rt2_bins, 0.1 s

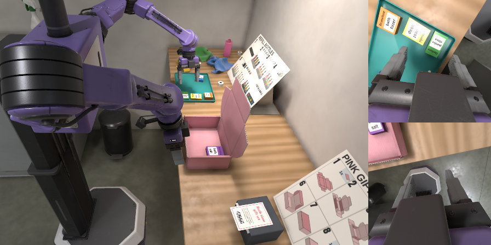R 397 -206 1055, 22 1 -98, 0 -100 0, 60. L 484 385 955, 6 -21 -98, -96 -28 0, 84. Base. Camera 341 -711 1632, 10 74 -66, 100 -6 7

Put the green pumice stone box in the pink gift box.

0 128 128 128 128 128 128 92 126 131 116 128 128 123 27 128 128 128
